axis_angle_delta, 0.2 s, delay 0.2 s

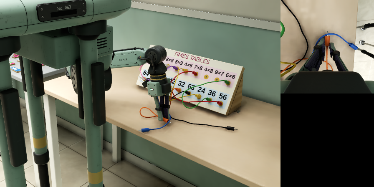R 529 -80 41, -2 -21 -98, -99 10 0, 13. Base. Camera -420 -721 636, 71 57 -40, 64 -77 3

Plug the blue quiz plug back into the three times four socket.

position: 0.1 0.0 -1.7; rotation: 0.80 -0.13 -0.59 1.5; gripper: 0.0
base: 0.0 0.0 0.0
